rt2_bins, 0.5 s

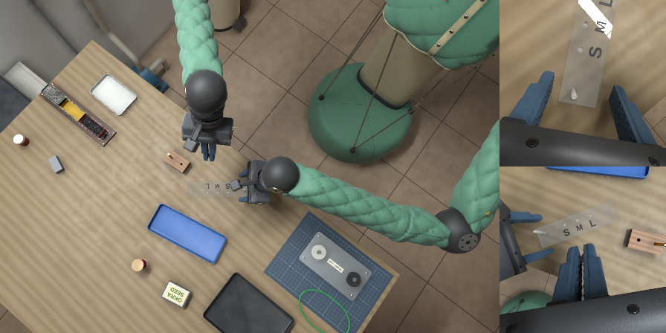R 827 -190 1049, 33 24 -91, 59 -81 0, 5. L 811 -89 902, 29 -31 -91, -73 -69 0, 60. Camera 923 22 1913, -16 -13 -98, -68 73 1

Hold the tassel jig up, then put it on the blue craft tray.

0 128 128 128 128 128 128 255 128 128 110 128 128 128 115
